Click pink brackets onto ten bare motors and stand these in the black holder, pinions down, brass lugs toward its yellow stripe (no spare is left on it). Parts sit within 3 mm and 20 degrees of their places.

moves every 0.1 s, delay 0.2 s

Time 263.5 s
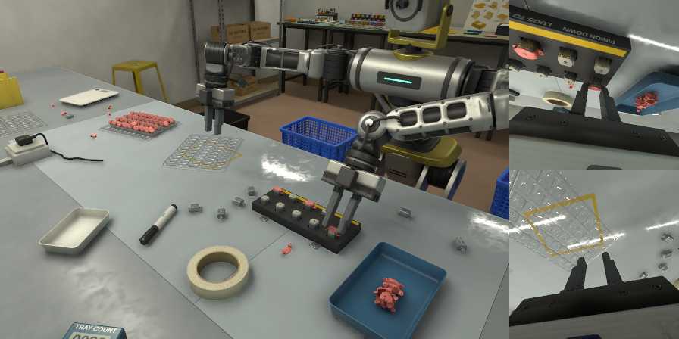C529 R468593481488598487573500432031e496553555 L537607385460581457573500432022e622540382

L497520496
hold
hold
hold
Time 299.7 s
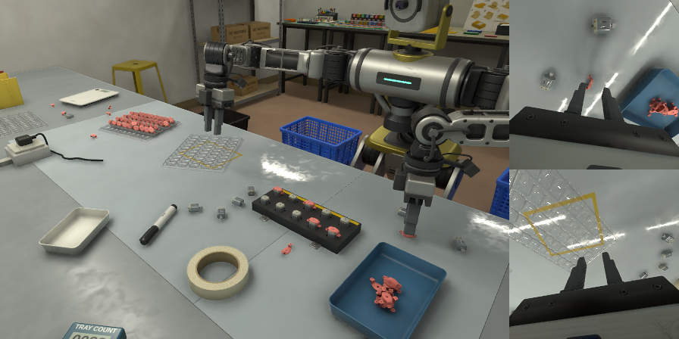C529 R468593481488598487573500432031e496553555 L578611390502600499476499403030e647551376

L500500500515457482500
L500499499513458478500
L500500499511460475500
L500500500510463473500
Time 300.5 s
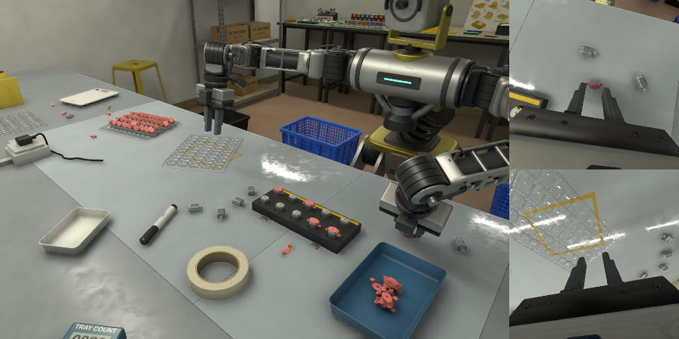C529 R468593481488598487573500432031e496553555 L578611389529579553584506446030e631556378

L500500500500499499500
hold
L500500500
hold
hold
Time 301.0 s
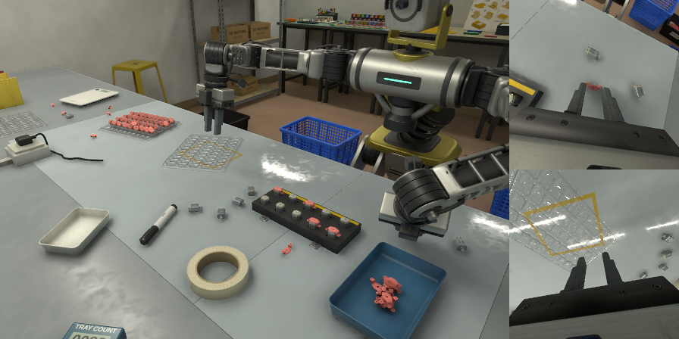C529 R468593481488598487573500432031e496553555 L578610389530577557588500453030e629556378

L501502502500501500500
L503505505500502500500
L504508507500502500500
L504510507500502500500
L503509505
L502507503
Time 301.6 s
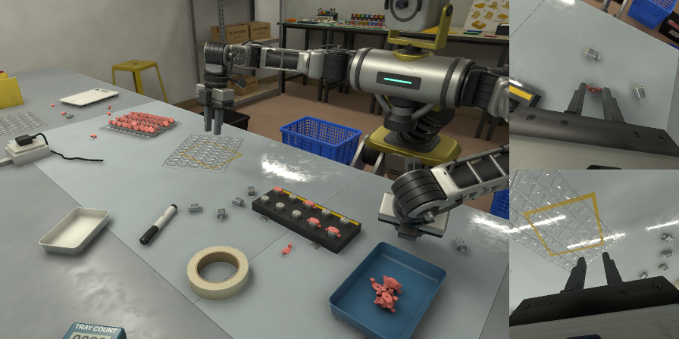C529 R468593481488598487573500432031e496553555 L579613391532577556587500451030e631557378

L501504501
hold
hold
L500500500500500500470
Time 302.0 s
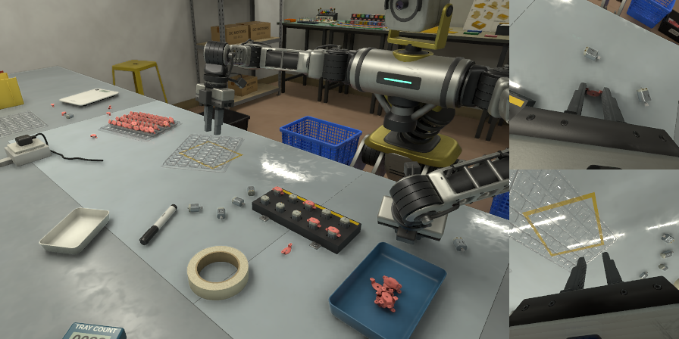C529 R468593481488598487573500432031e496553555 L580615392532577556587500450030e631558378

hold
hold
hold
hold
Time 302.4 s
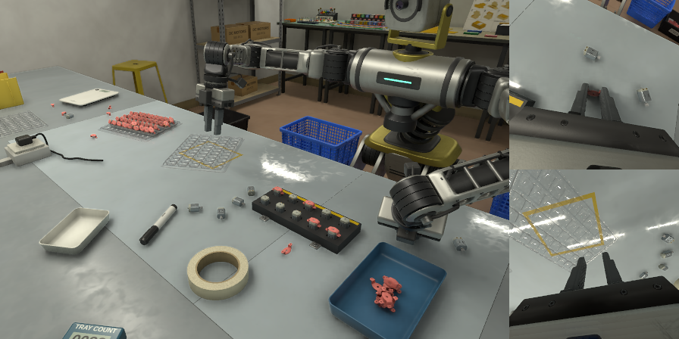C529 R468593481488598487573500432031e496553555 L580615392532577556587500450023e631558378

hold
L500497500
L500494500
L500486501
L498479501499501500500
L490476504496501503500
L479477509492502507500
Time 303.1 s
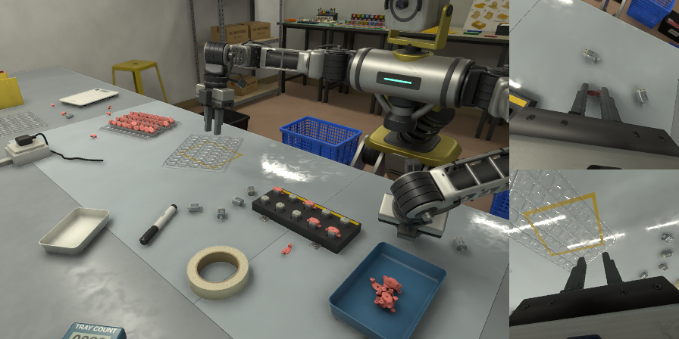C529 R468593481488598487573500432031e496553555 L580611393532577555587500450023e631555378

L465485515487503511500e488483504
L454493519483503515500e481483506
L447497521480504517500e476482509
L445498522479505518500
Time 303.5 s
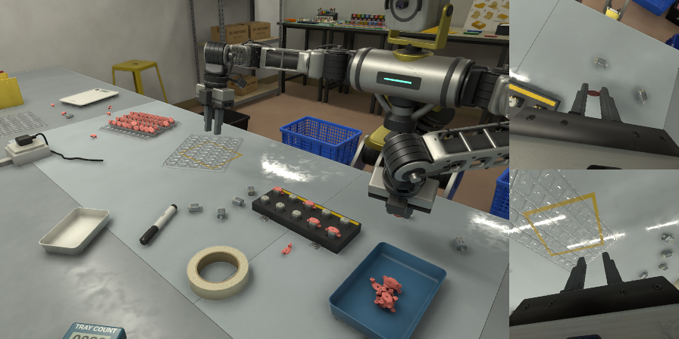C529 R468593481488598487573500432031e496553555 L569603397524587542585503447023e626549379

L445498522478505518500
L445498522478505517500
L445498522477505516500
L446500522477505515500e462485527
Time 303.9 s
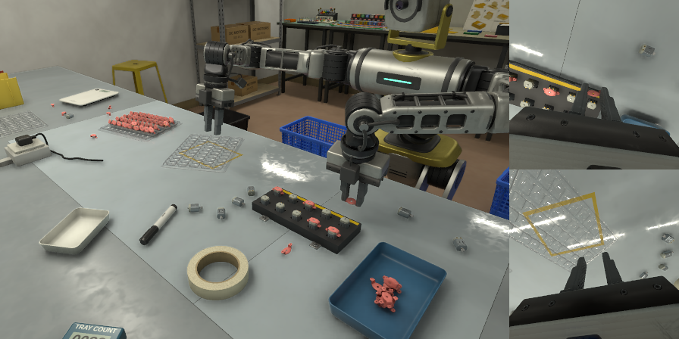C529 R468593481488598487573500432031e496553555 L546602407502599511579506439023e613542385

L452503519480504514500e465488528
L462506515484503511500
L476511509490502507500
L489514503495501503500
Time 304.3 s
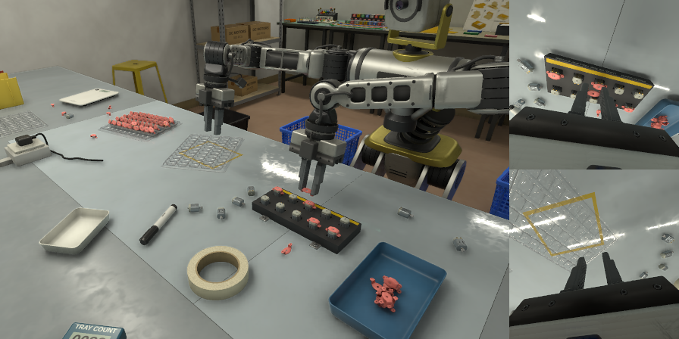C529 R468593481488598487573500432031e496554555 L524603416481597482574502433023e598538397

L497512501
L500507500
hold
L500501499
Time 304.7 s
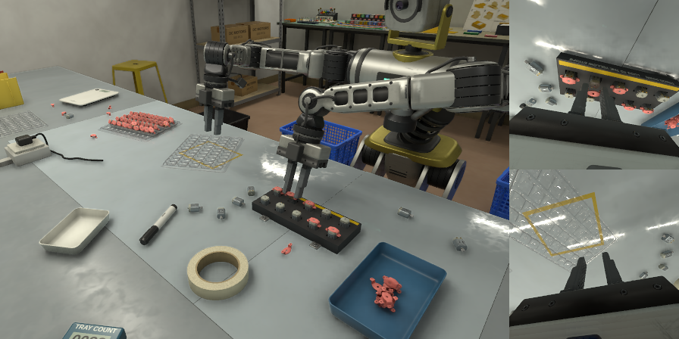C529 R468593481488598487573500432031e496554555 L520608417477594475573500432023e595540399

hold
hold
hold
L501500501
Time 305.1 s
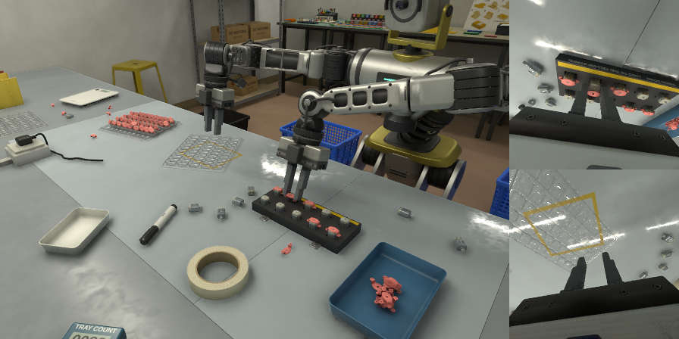C529 R468593481488598487573500432031e496554555 L520608417477594475573500432023e595540399

L502499502
L504499504
L505500505
L503502503499500500500
L501503501
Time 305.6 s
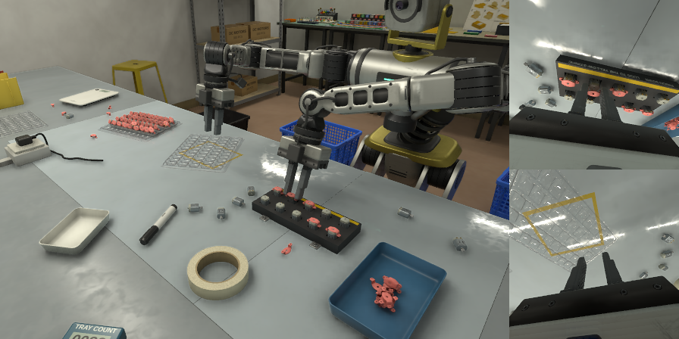C529 R468593481488598487573500432031e496554555 L521608418477594475573500432023e595540398

L501504501500500500500
L500504500
hold
hold
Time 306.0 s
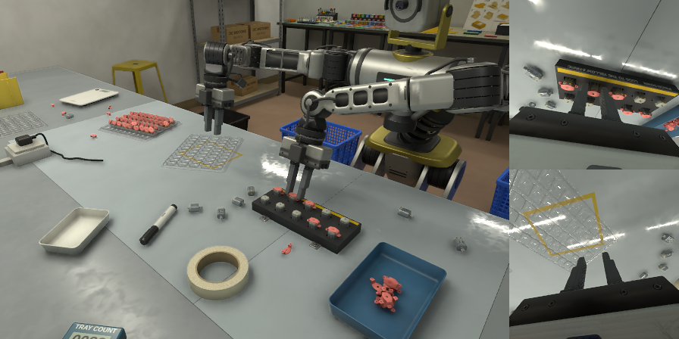C529 R468593481488598487573500432031e496554555 L522609419477594475573500432023e595540398

hold
L500505500
L500507500
L499511499
L499515499
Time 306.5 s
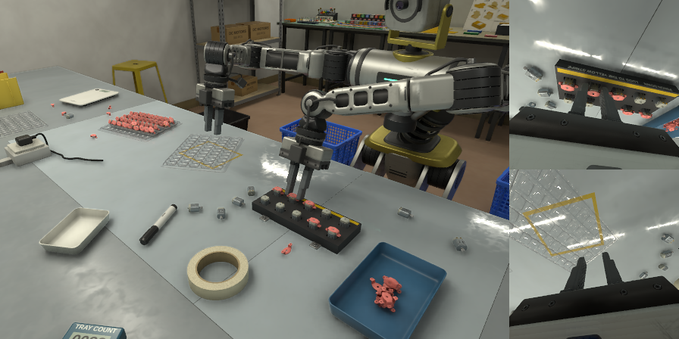C529 R468593481488598487573500432031e496553555 L521609419476594474573500432023e595540398

L499518498
L499519498
L498519498
hold
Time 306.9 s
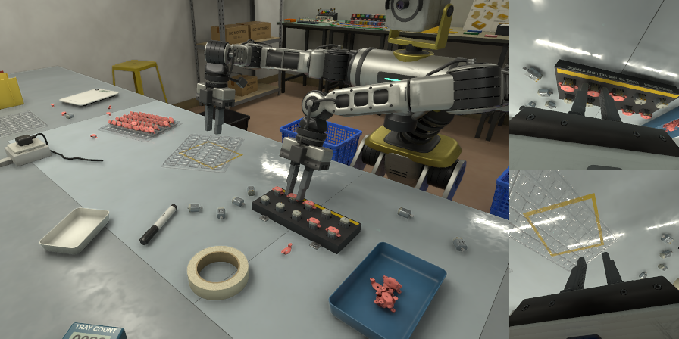C529 R468592481488598487573500432031e496553555 L521609419475593473573500432023e595541398

hold
L499517498
L499514498
L500509499
L500504500e499499501
L500500500e500496501
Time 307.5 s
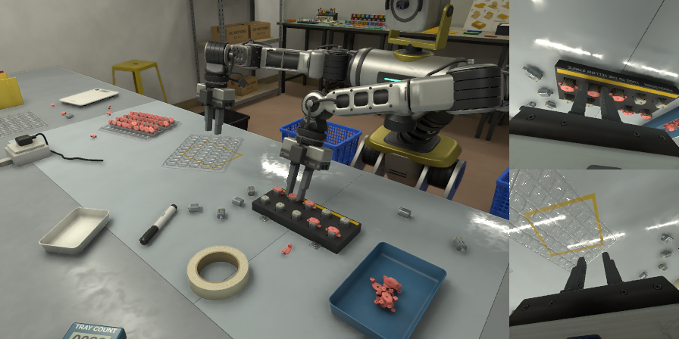C529 R468593481488598487573500432031e496554555 L521609419476593474573500432023e595541398

L500496500
L500494500
L500494500
hold
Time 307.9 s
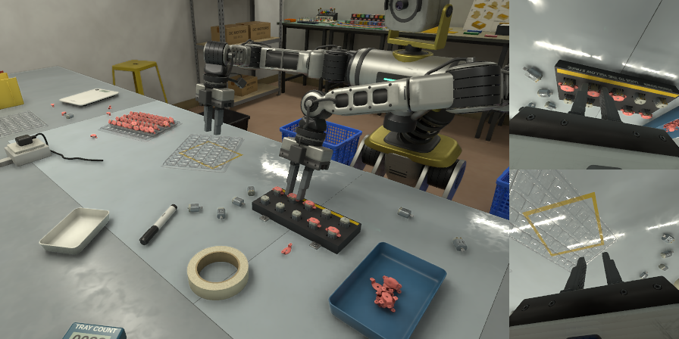C529 R468593481488598487573500432031e496553555 L521608419477594475573500432023e595539399

hold
hold
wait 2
L500498500
L500496500500501500500
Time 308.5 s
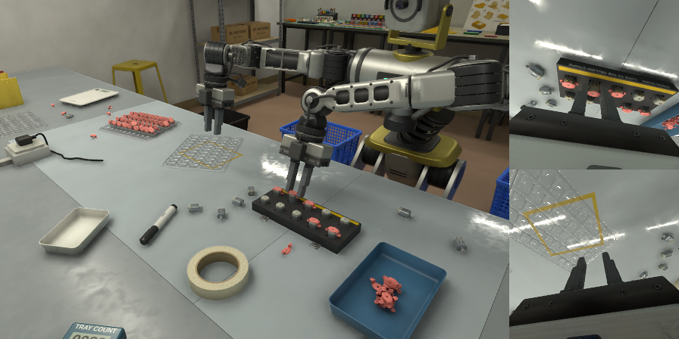C529 R468593481488598487573500432031e496553555 L522607419477594475573500432023e595539399

L501493500500506500500
L501492500501515499500
L500493499501529499500
L501497499501542499500e520506482
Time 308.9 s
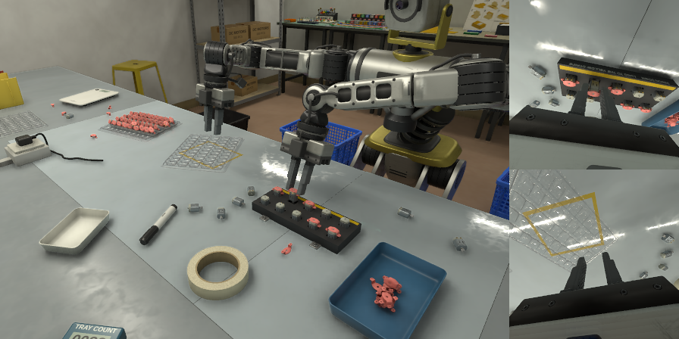C529 R468593481488598487573500432031e496553555 L522605419475594478566500425023e597538397

L501500499500549500500
L500499498500553500500
L500500498500553500500
L499500498500552500500e504517494
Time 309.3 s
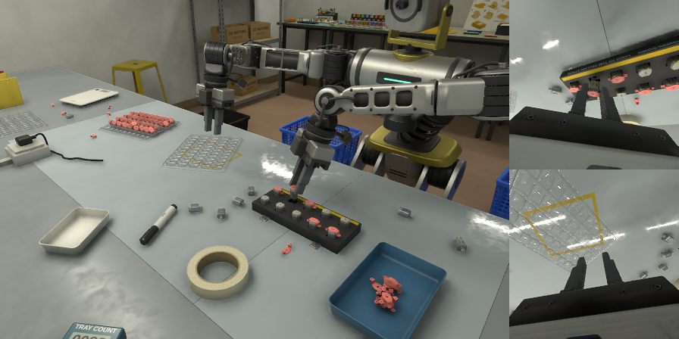C529 R468593481488598487573500432031e496553555 L522604418467595499503500400023e605543390

L499501498499552500500
L499500498499552501500
L499501499500553501500
L498500499500554500500e477508516
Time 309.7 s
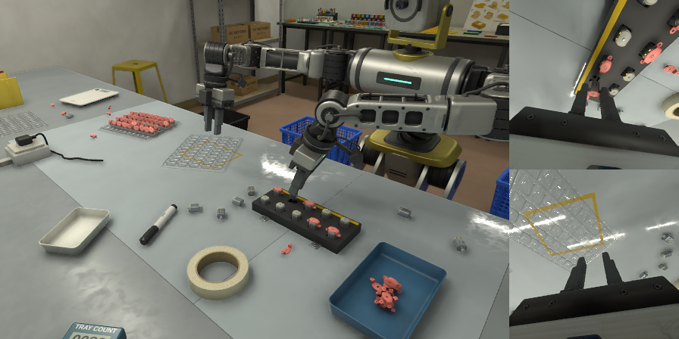C529 R468593481488598487573500432031e496553555 L522604417476594522434500425023e605550388

L498500500499555500500
L498499500499555501500
L498501500500555501500
L498501500499554500500
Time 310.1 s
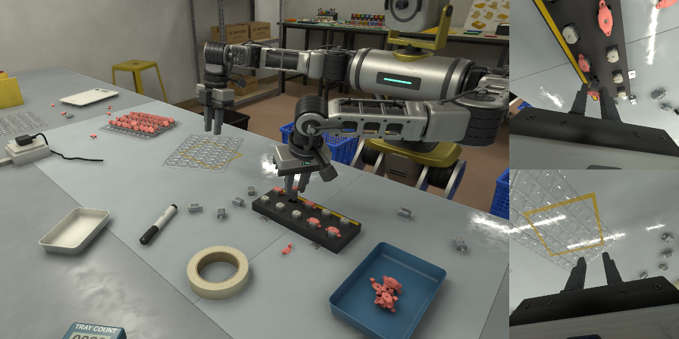C529 R468593481488598487573500432031e496553555 L521604417499594533400500495023e594554397

L498502501500547500500
L498504500500538500500
L499505499500524500500
L500504499500511500500
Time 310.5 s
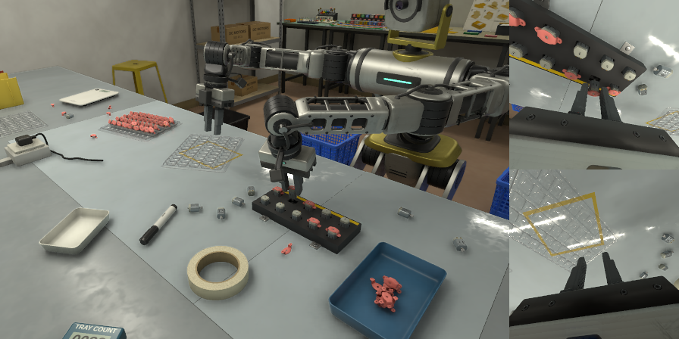C529 R468593481488598487573500432031e496553555 L520605418520594527420500560023e580555415

L500503498500504500500
hold
hold
hold
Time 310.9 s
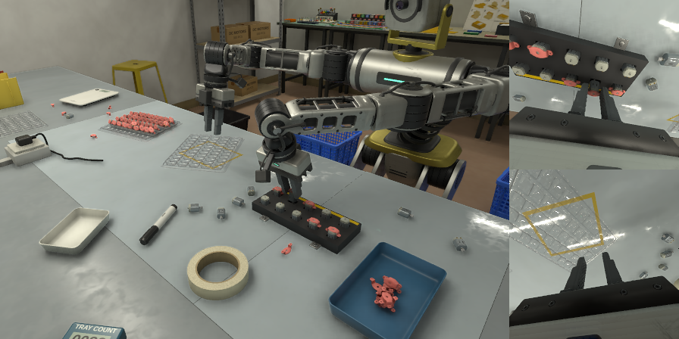C529 R468593481488598487573500432031e496553555 L520606417523594525427500568023e577555421

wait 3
L500501500
L500503500
L500504500
L500505500
L500506501
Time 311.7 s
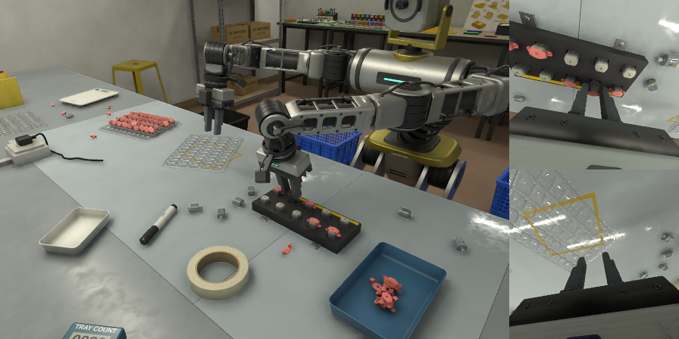C529 R468593481488598487573500432031e496553555 L520607417523594525427500568023e578556421

L500507500
L500508500
hold
hold
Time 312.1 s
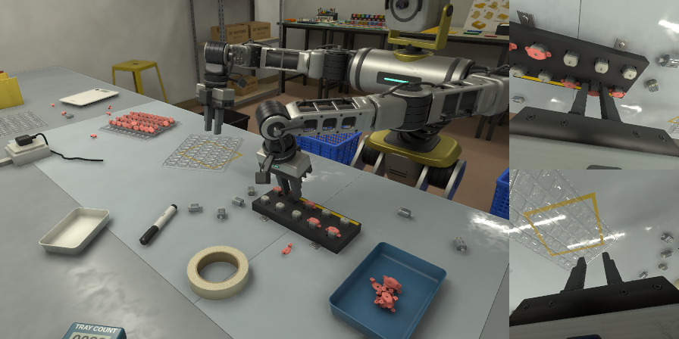C529 R468593481488598487573500432031e496553555 L520607417523594525427500568023e578556420

hold
L500507500
L500505500
L500502500
L500499500
L500497500
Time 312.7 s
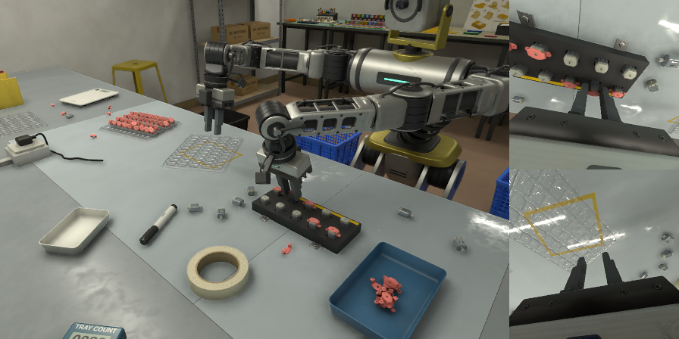C529 R468593481488598487573500432031e496554555 L520607417523594525427500568023e578556420

L500496500
hold
hold
hold
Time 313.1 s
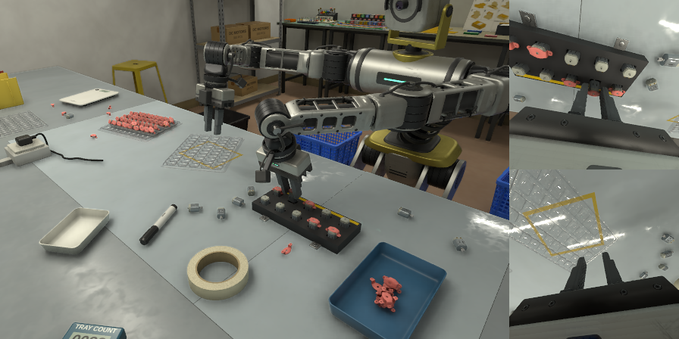C529 R468593481488598487573500432031e496553555 L520606417523594525427500568023e578555420

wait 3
L499501500
L499502500
L499504500
L500506499
L500507500
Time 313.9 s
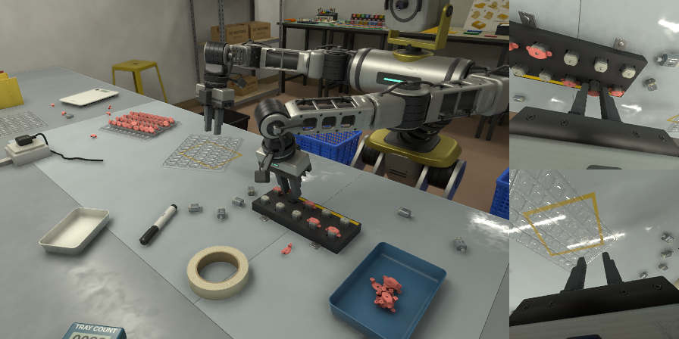C529 R468593481488598487573500432031e496553555 L520606417523594525427500568023e577556422

L500507499
L500508499
hold
hold
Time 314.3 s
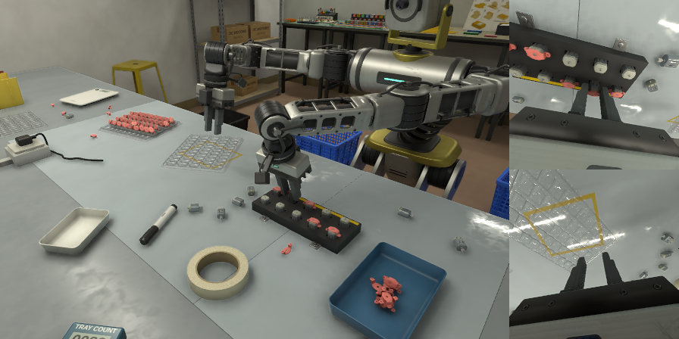C529 R468593481488598487573500432031e496553555 L520607418523594525427500568023e577556422

hold
L500507499
L500505499
L500502499
L500499499
L500497499
L500496500
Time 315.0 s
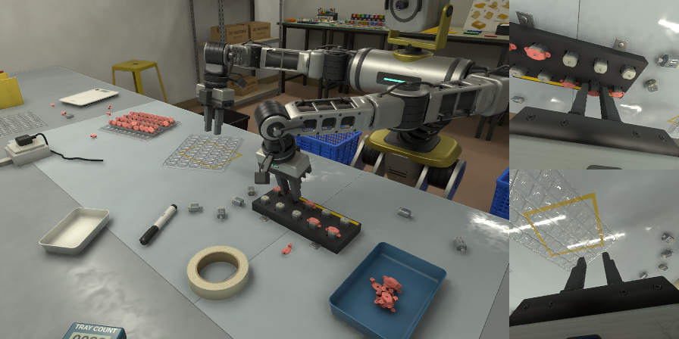C529 R468593481488598487573500432031e496554555 L520607417523594525427500568023e577556422

hold
hold
hold
hold
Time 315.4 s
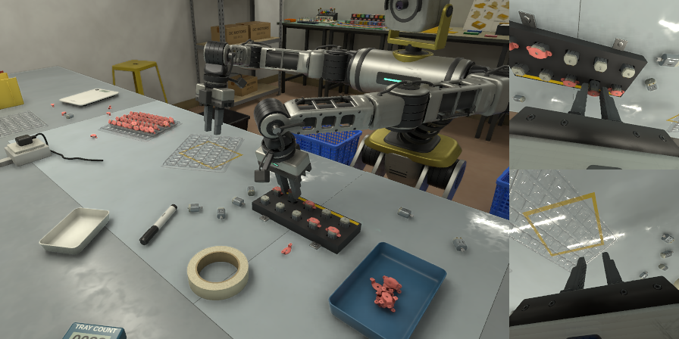C529 R468593481488598487573500432031e496553555 L520606417523594525427500568023e577555422

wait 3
L501501500
L501502501
L501504501501500500500
L500505501
L500506500
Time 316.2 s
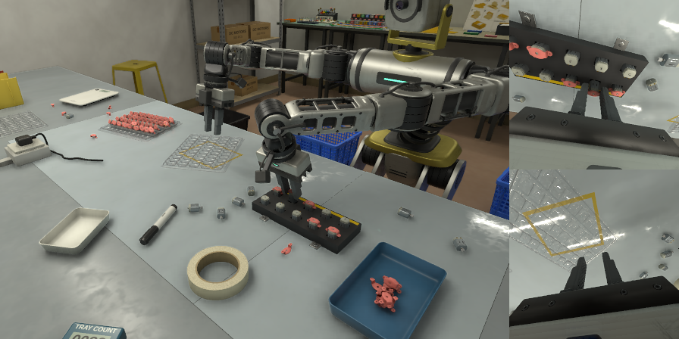C529 R468593481488598487573500432031e496553555 L520607418523594525427500568023e578556420

L500506500
L500505500
hold
hold
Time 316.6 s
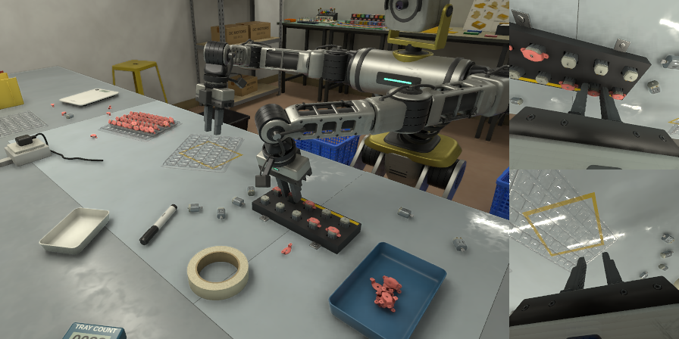C529 R468593481488598487573500432031e496553555 L520609418523594526427500568023e578557420

hold
L500500499500500500510
L500500499500500500508
L500500500
hold
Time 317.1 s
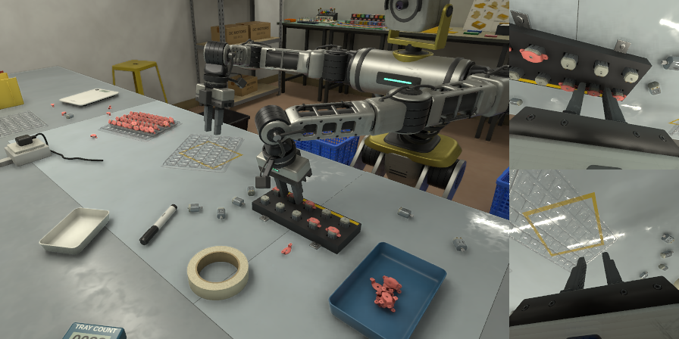C529 R468593481488598487573500432031e496553555 L520609417523594526427500568031e578557420

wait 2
L500499500
L500497500
L501492499
L503487496499500500500
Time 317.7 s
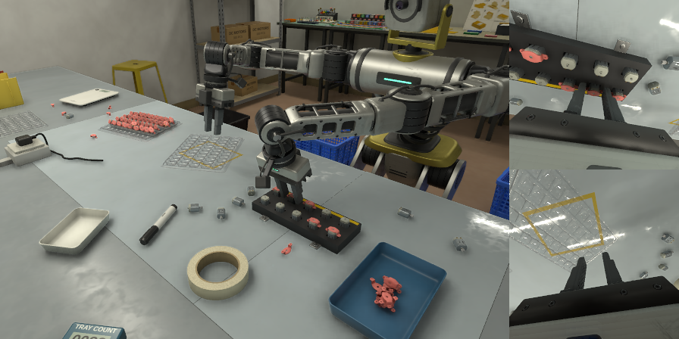C529 R468593481488598487573500432031e496553555 L520609418523594526427500568031e578557420

L507485487498500502500e513487475
L514487477497500503500
L522492465495500504500
L527497458494500506500
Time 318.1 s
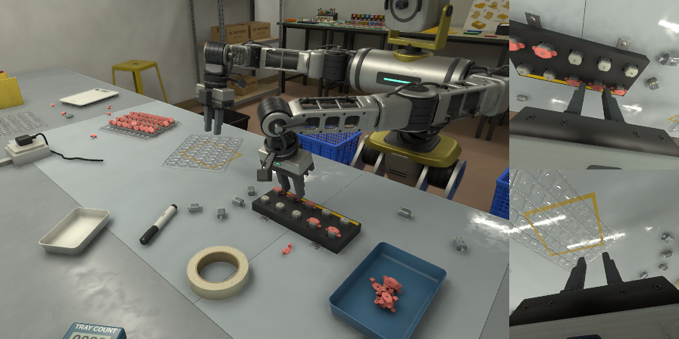C529 R468593481488598487573500432031e496553555 L522603414522595523427500568031e583552410

L530500453494500507500
L530501453494500506500e543495464
L530501453493500506500e540494470
L530501453493500506500e539494475
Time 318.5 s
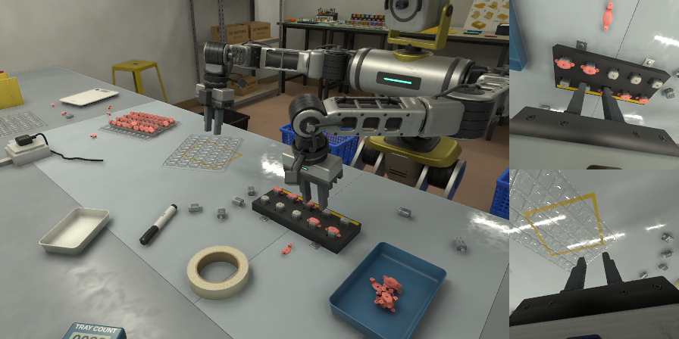C529 R468593481488598487573500432031e496553555 L534602396513598515427499568031e601550392

Re500498499 L529501453493500506500
L527501457494500506500
L522500465495500505500
L515501476496500503500
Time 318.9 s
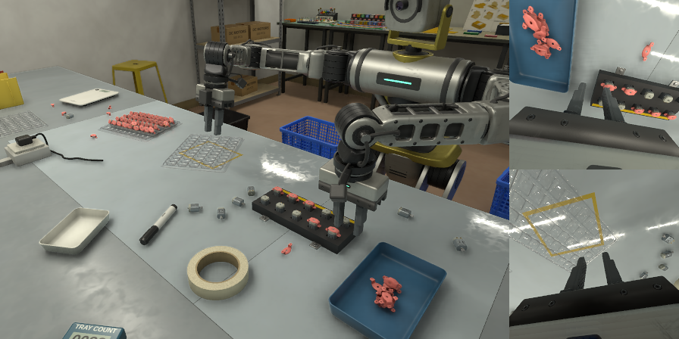C529 R468593481488598487573500432031e496553555 L546603376504600505427500568031e618549382

L508500487
L503500495
hold
hold
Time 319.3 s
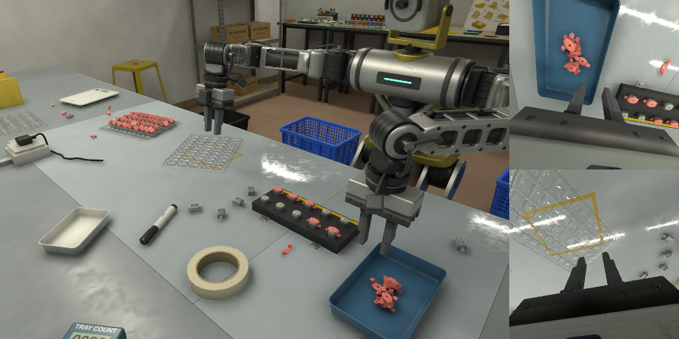C529 R468593481488598487573500432031e496553555 L552603367500600500427500568031e623549380

L500500500
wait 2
L503501493500502497511
L507503485501504494500
L511508477501506491500
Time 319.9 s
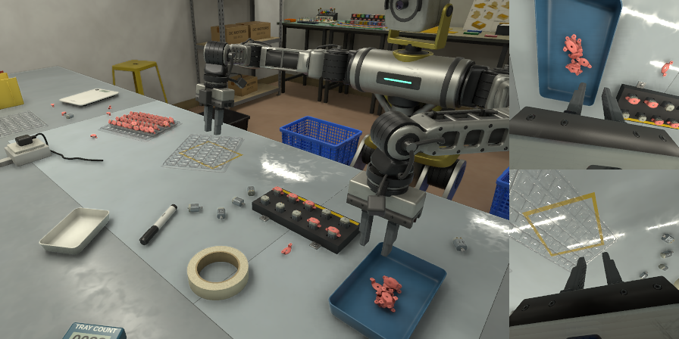C529 R468593481488598487573500432031e496553555 L552603366501600500427500568036e622549380

L512512474501507490500
L509511481501505492500
L505508490501503496500
L502504496
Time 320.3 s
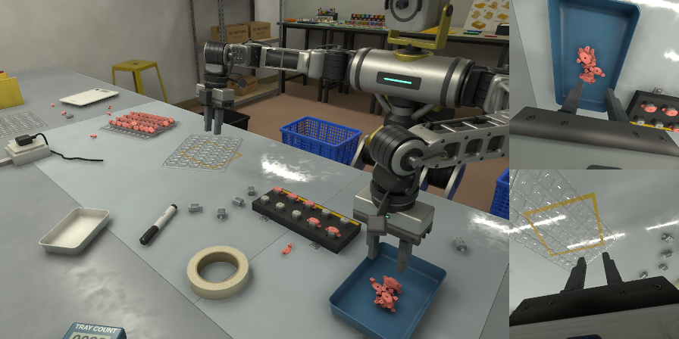C529 R468593481488598487573500432031e496553555 L557607357513599502434508574042e616551383

hold
hold
hold
hold
L500503500
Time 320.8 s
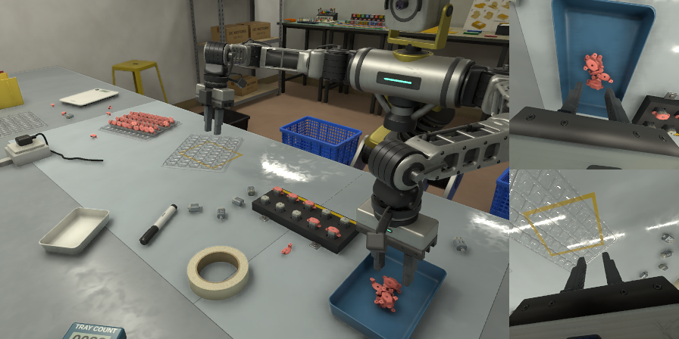C529 R468593481488598487573500432031e496553555 L557608355516599502435509576042e615552383

L500506500
L501510501499500500500
L501511501
L501510500
L500507500
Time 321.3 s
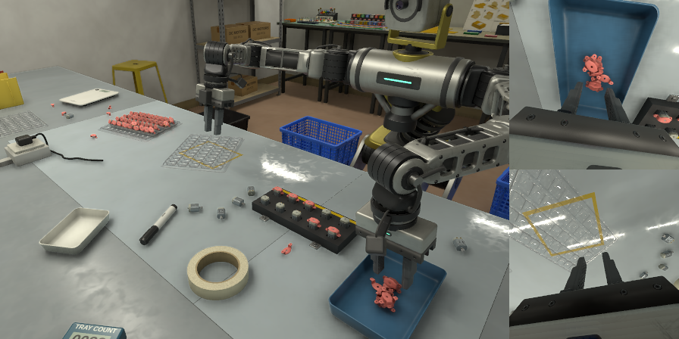C529 R468593481488598487573500432031e496553555 L558612356515599501435509575042e616554383

L500504500
hold
hold
L500500500500500500460
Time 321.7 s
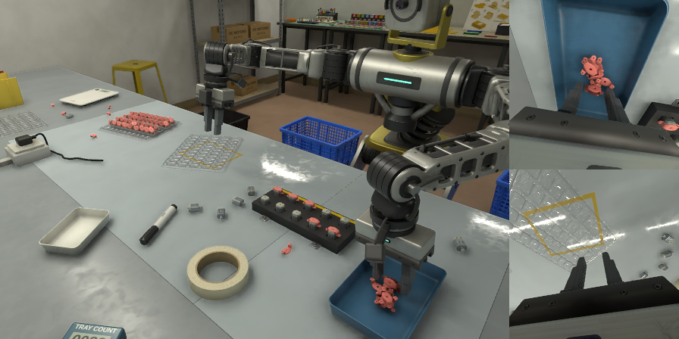C529 R468593481488598487573500432031e496553555 L558614355515599501435509575042e616555383

L500500500500500500460
L500500500500500500461
hold
hold
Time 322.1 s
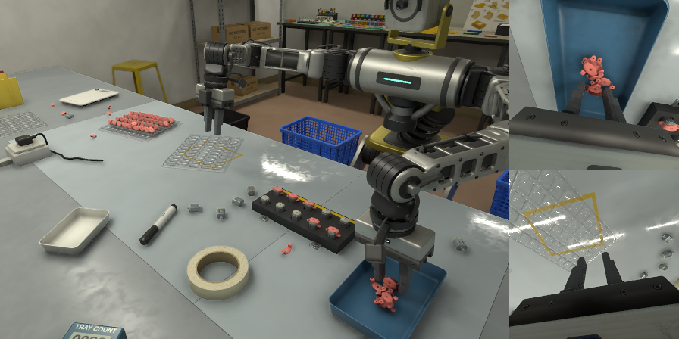C529 R468593481488598487573500432031e496553555 L558614355515599501435509575034e616555383

hold
L500498500
L500496500
L500493500
L501489501
L501482504502500501500
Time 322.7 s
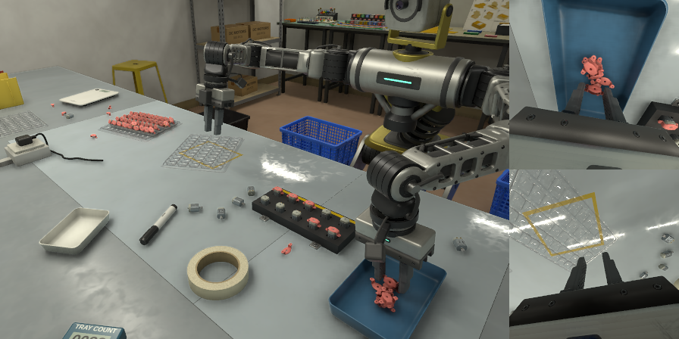C529 R468593481488598487573500432031e496553555 L558613355515599501435509575034e616554383

L501478507504500503500
L501479509505500504500e510489497
L501485508505499504500
L500492505
